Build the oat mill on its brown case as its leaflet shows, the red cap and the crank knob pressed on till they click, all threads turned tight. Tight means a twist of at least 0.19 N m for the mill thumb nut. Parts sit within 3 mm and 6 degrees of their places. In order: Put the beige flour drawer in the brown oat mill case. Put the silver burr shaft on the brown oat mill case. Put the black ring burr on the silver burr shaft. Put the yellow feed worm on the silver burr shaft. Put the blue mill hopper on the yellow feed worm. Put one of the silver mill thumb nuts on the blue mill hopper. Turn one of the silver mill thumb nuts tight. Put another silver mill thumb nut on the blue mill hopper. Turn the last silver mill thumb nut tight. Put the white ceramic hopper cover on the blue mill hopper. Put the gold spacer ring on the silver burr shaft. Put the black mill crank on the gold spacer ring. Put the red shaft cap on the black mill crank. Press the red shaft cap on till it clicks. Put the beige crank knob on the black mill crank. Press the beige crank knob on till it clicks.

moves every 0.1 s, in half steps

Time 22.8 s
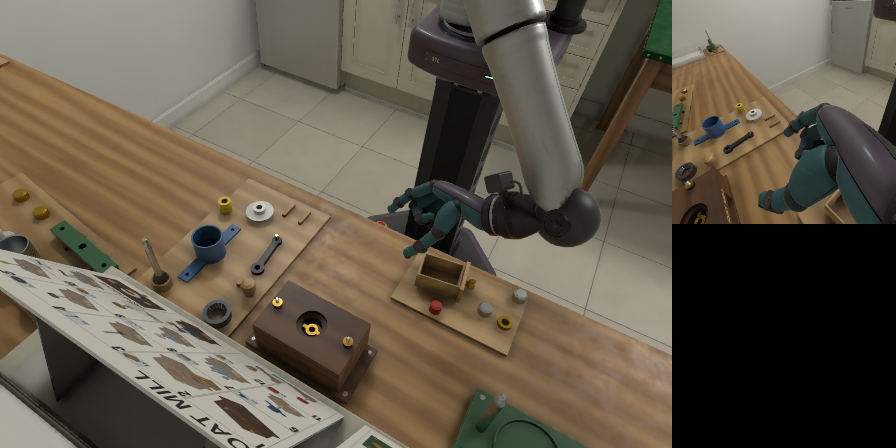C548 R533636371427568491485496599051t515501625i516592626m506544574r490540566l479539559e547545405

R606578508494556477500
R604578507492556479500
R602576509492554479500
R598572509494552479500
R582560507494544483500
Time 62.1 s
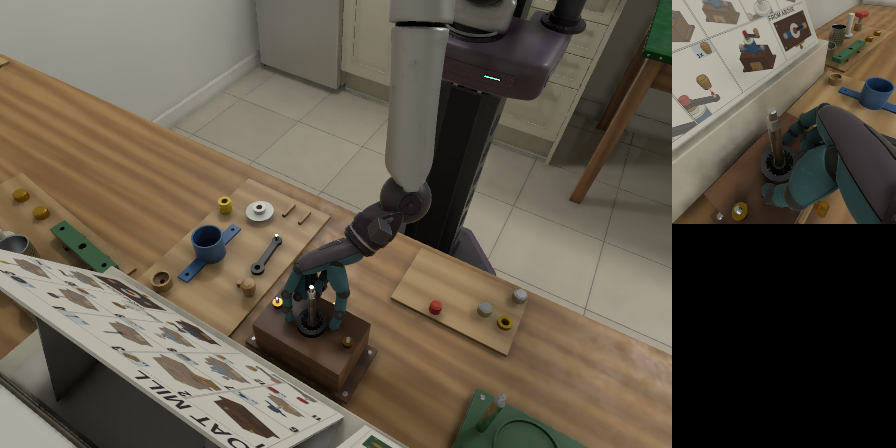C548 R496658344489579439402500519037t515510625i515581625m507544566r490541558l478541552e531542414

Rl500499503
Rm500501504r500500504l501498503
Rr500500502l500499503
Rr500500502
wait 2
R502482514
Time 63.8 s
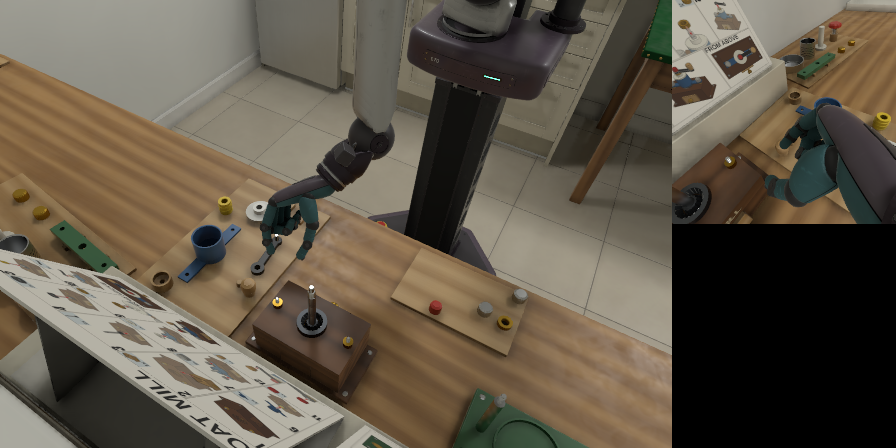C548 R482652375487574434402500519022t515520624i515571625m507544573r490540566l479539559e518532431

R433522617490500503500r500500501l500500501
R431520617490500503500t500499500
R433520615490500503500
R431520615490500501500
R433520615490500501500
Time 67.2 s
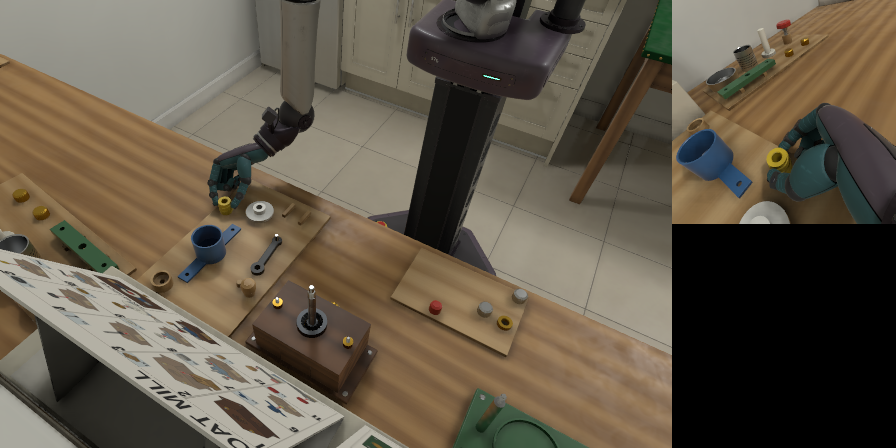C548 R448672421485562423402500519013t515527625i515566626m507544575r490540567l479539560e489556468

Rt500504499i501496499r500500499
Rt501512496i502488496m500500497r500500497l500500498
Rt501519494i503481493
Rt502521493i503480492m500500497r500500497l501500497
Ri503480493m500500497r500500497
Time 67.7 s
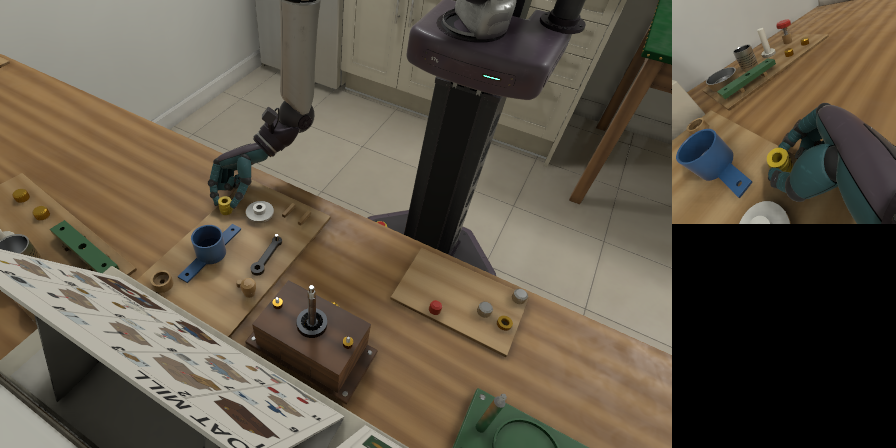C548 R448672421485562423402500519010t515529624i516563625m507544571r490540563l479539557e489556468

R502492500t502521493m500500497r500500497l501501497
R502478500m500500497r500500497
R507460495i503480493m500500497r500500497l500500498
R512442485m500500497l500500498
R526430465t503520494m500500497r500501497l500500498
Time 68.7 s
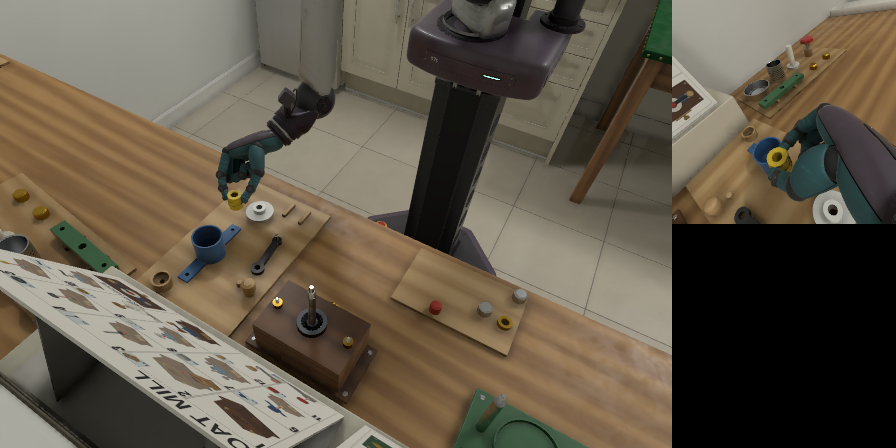C548 R459649402485562423402500519010t515529624i516564625m507544563r490542557l479541551e499536458

R568420399m500501499r500501499l500501500
R570422397
R570428395
R572436391
R575446390
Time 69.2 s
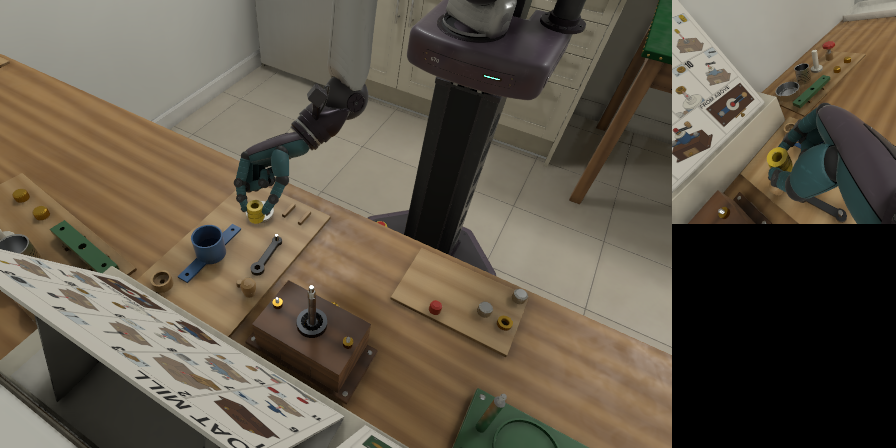C548 R473635380485562423402500519010t515529624i516564625m507545562r490543556l478542551e513524446

R577456386
R577464384
R577468384
R575472386
R575472390
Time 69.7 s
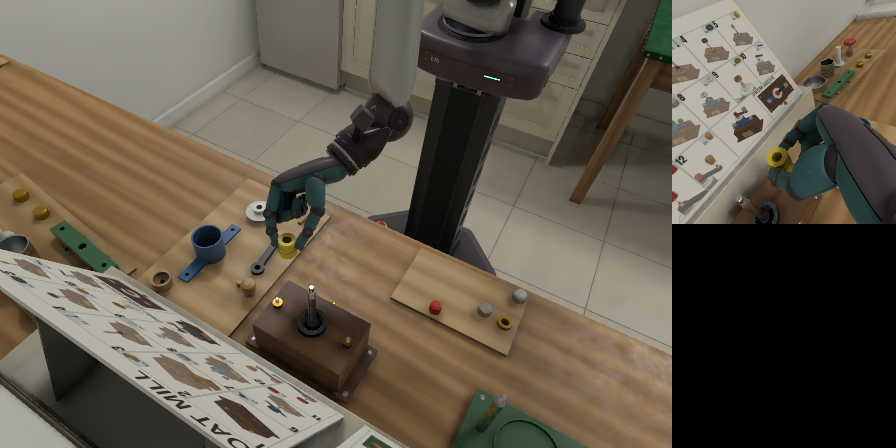C548 R487628359485562423402500519010t515529624i516564625m507545562r490543556l478542551e526520434

R565482405
R548498429
R529510459
hold
R504504496
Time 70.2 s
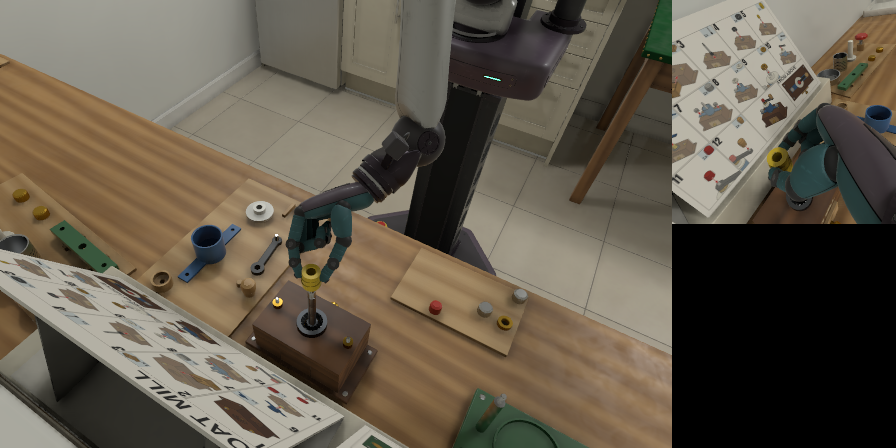C548 R497628344485562423402500519010t515529624i516564625m507545562r490543556l478542551e533523426

hold
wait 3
R498498504
hold
hold
R500506504500500502500
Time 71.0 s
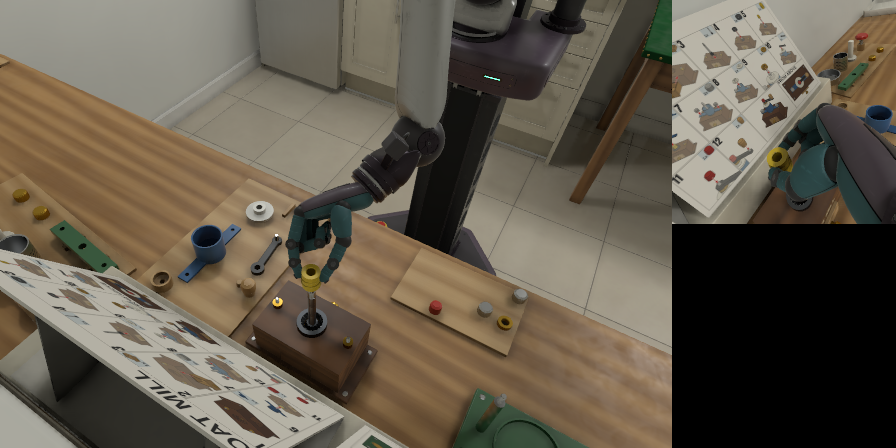C548 R496628344485562423402500519010t515529624i516564625m507545562r490543556l478542551e532523426

R502512502498500504500
R502520502
R502524502
R500534502t504520494
R500542502
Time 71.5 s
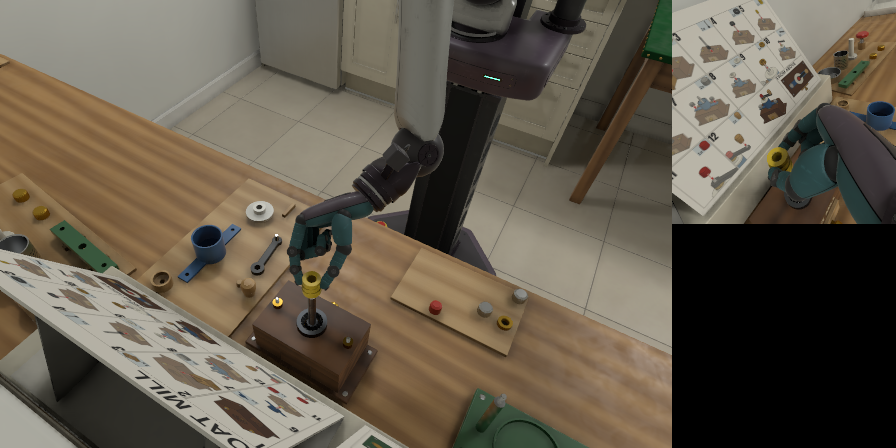C548 R497633344484561422402499519010t516529624i516564625m507545562r490543556l478542551e531527423

R500556504
R500566504
R502574504
R500572502
R502560502
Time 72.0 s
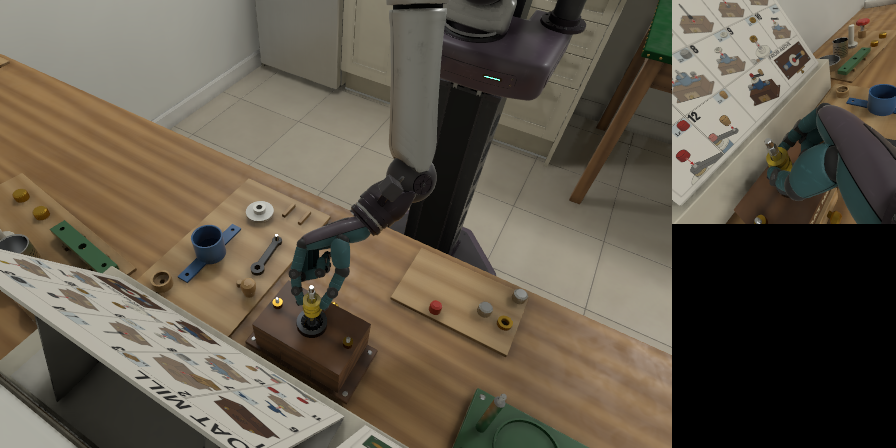C548 R497645344484561422402499519010t517529624i516564625m507545562r490543556l478542551e528537418

R500544502
R500532504
R500524504t501515496i502484495
R500516502t500505499i500495499
R500508502t500499500i500501500
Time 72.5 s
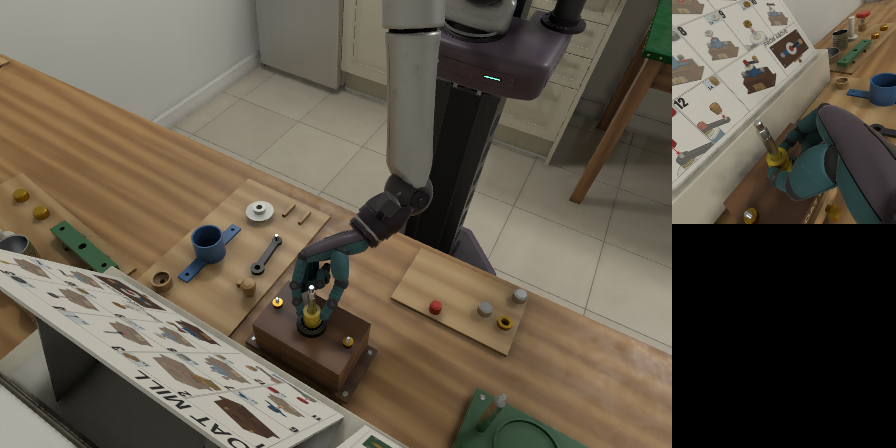C548 R497653344484561422402499519011t517528624i515565626m507545562r490543556l478542551e527544415

Rt500497500i500503500
Rt501495500i501505500
Rt499493500i500507500m500499505r500500503l501498502
Rm500498507r500499504l501497503
Rt499497500m499499508r500498507l501498506
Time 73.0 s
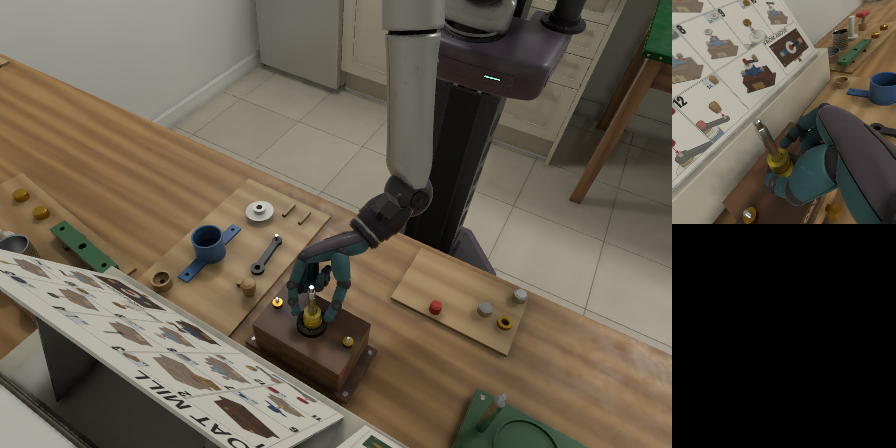C548 R497653344484561422402499519022t516521624i515573626m507543568r490542559l479539554e527544415

Rt499499500m499500506r500499504l500499505
Rm500500505r500501503
Rm500500502r500500502l500500502
Ri500499500m500500502r500499503
Rl500500502
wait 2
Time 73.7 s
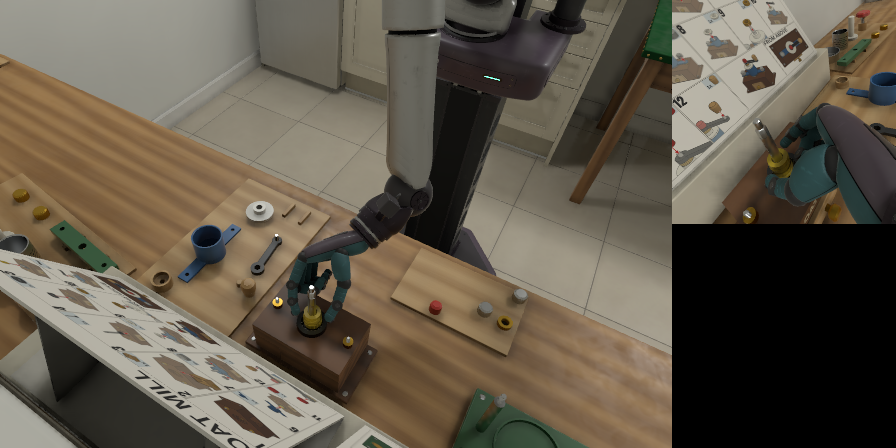C548 R497653344484561422402499519023t515520624i515573626m506543574r490540566l478539560e527544415

R502484518
R502470536t500495500i500506500
R487464563500502500500t500483500i500518500
R465470581500504500500t500482500i500518500
R436488591500506500500
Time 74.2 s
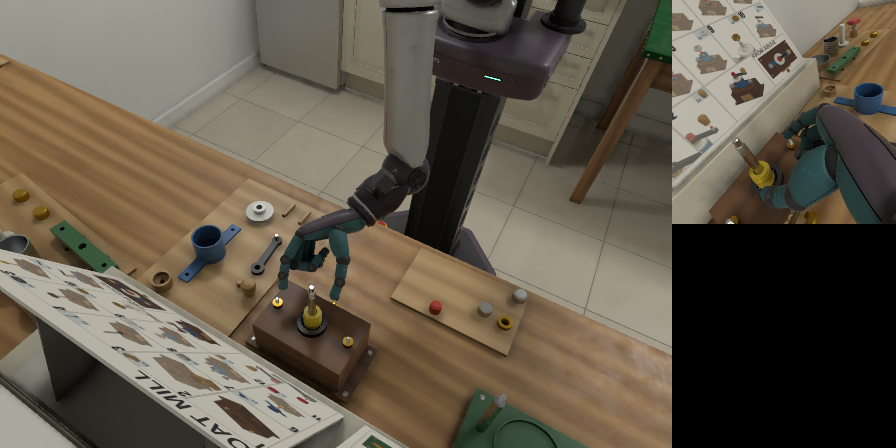C548 R495649352483561422402499520044t515507625i515588626m506543574r490540566l478539560e526538419

R415502597500508498500
R403512598500510498500
R398518601500512498500
R398518599500510500500
R400520602500510500500
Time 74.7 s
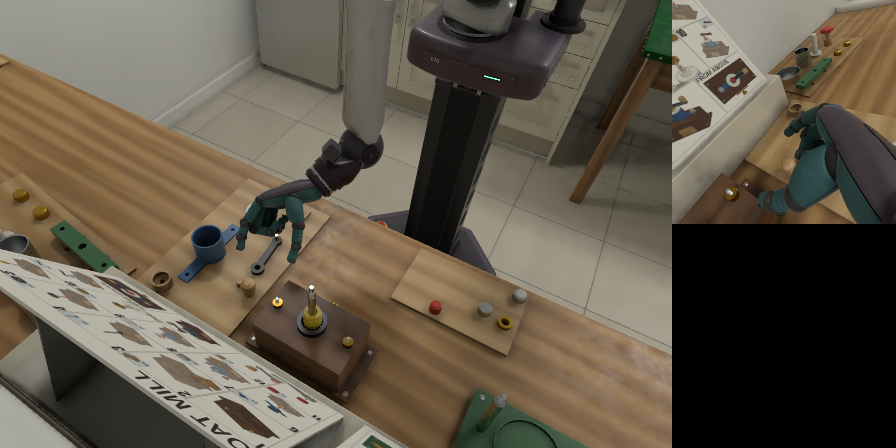C548 R474651374478561424404499527051t515501624i515592626m506543574r490540566l478539560e515538429

R400518602500510500500
R400518602500510498500
R403518598500510498500
R407518592500510498500
R423514576500508500500
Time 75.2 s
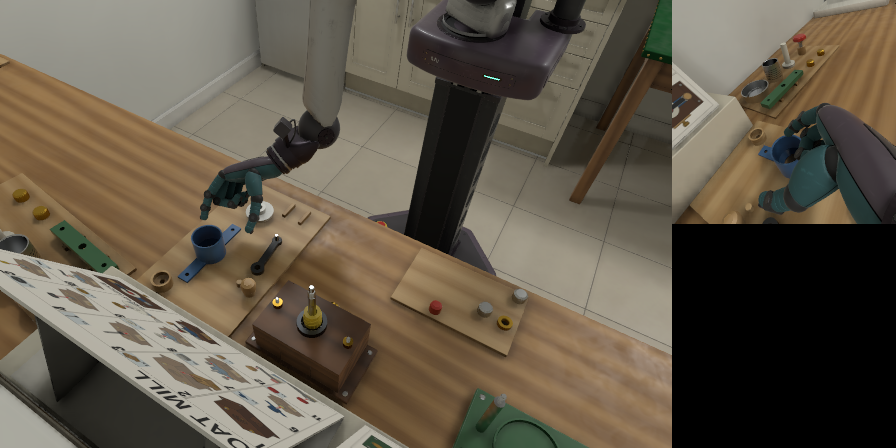C548 R454655394474561425406500533051t515501624i515592626m506543574r490540566l478539560e505540440

R443510556500506500500
R468504533
R486502517
hold
hold
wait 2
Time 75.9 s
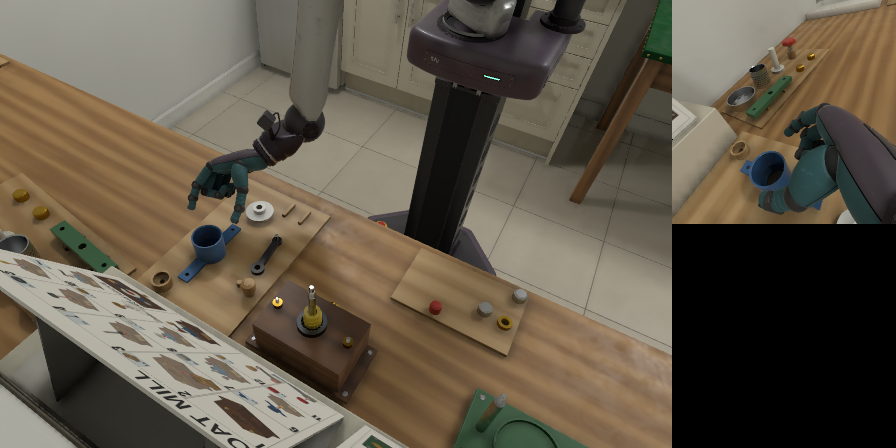C548 R448656399473561426406500535051t515501624i515592626m506543574r490540566l478539560e501542445

hold
R502498500
hold
R504498500
hold
R502498500
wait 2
R497514492500502500500
R492530481
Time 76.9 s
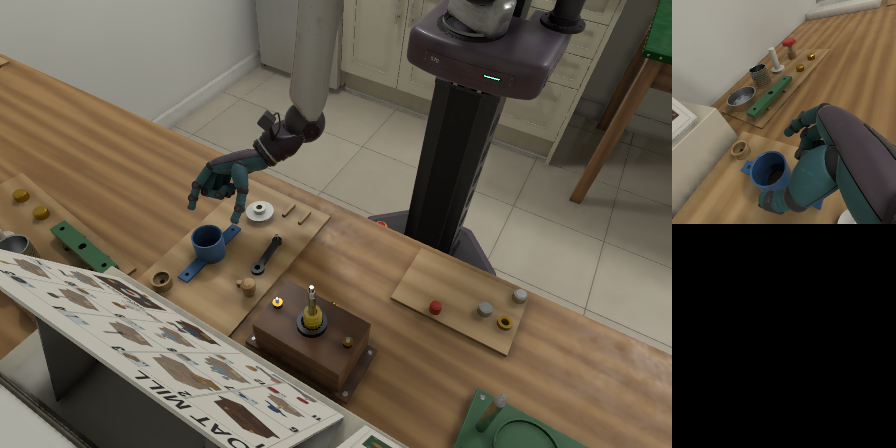C548 R448657399472561426406500535051t515501624i515592626m506543574r490540566l478539560e501542445

R489544473
R487544470t500505500i500496500
R489540473
R492534477t500505500i500496500
R496524485t500505500i500496500
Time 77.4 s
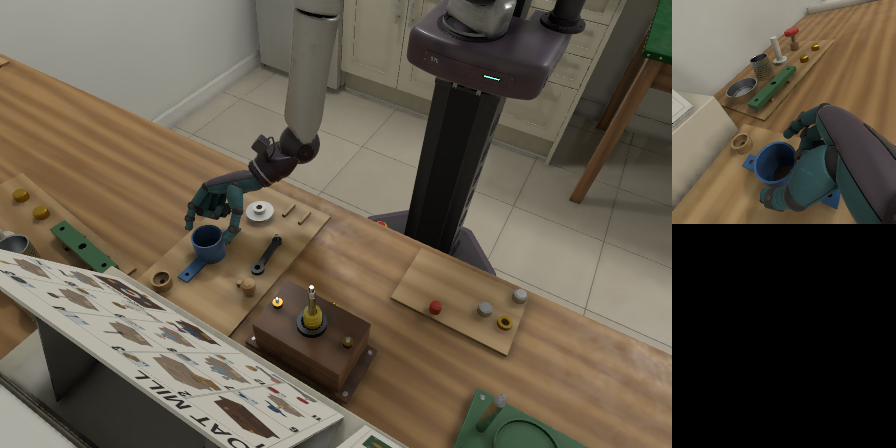C548 R446665394472561426407500536045t515505624i515588626m506543574r490540566l478539560e500551441

Ri500496500
Rt500504500i500496500
R502498500t500504500i500496500
Rt500504500i500496500
Rt500504500i500495500
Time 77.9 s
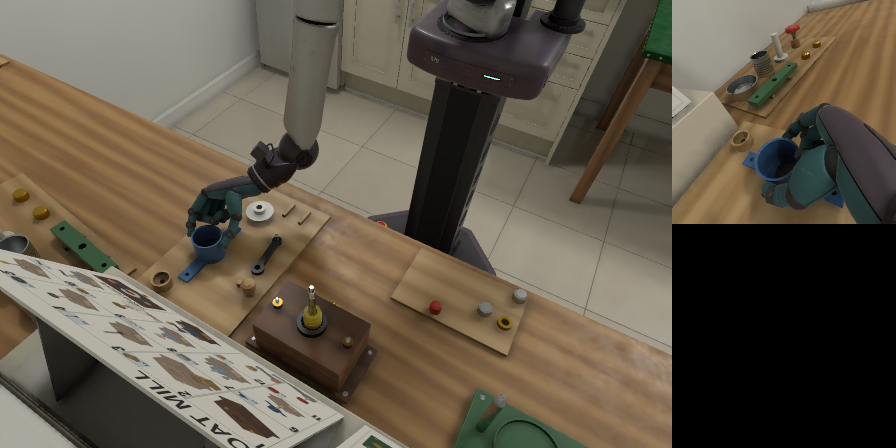C548 R445667392472562426407500536036t515512624i515582626m506543574r490540566l478539560e499553440

Rt500499500i500500499
Rt501513499i501486499m500500499r500500499l501500499
Rt502529494i503472494m500500497r500500497l501500497
Rt503540489i504461489
R502492502m500500497r500500497l501500497
R502480502t503541488i505460487m500500497r500500497l501501497
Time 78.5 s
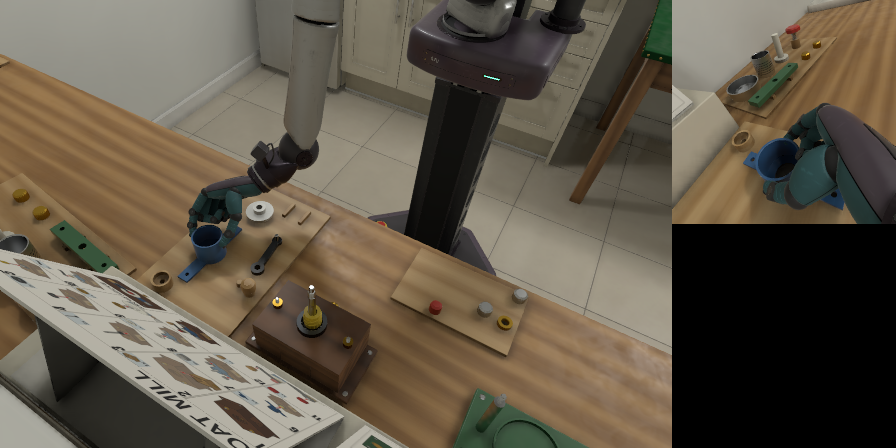C548 R445667392472561426407500536032t515514624i513579625m506543571r490540563l479539557e500553440

R504462500500498500500m500500497
R507442495500492500500m500500497r500500497l500500498
R520426482500478500500m500500497r500500497l500500498
R538416462500458500500
R557412444500442500500m500500497r500501498l500501498
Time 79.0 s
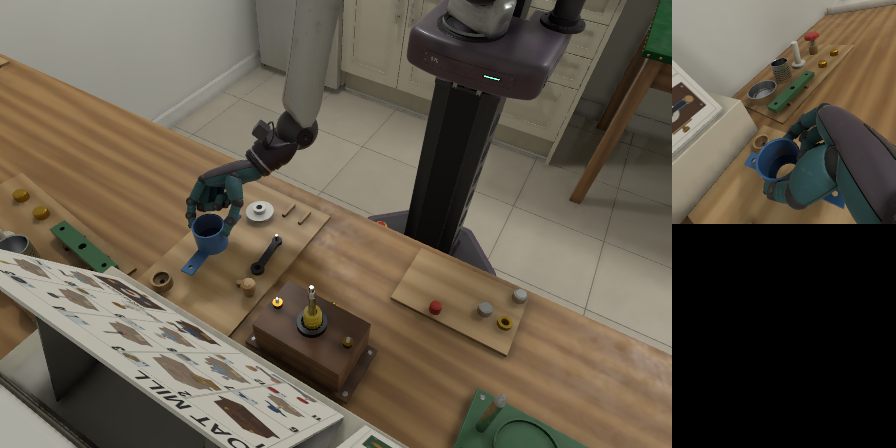C548 R448656389479562424404500526032t515514625i514580625m506544566r490540559l479540553e502543443

R566412433500430500500
R570410427500426500500
R570410427500424500500m500501498r499501499l500501499
R570412429500426500500
R566418433498430500500
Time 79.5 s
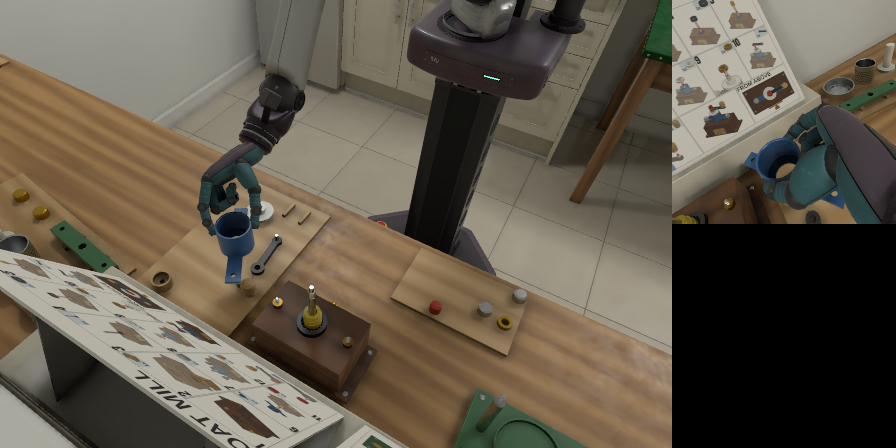C548 R465637373523562425404501472033t515514625i514580625m506544563r490541557l478541551e502531457

R559422436498434502500m500501500r500501499e485494561
R555426438498436502500e502490514
R558430434500436502500e524480464
R569438425500432500500e532486431
R580448416502428500500
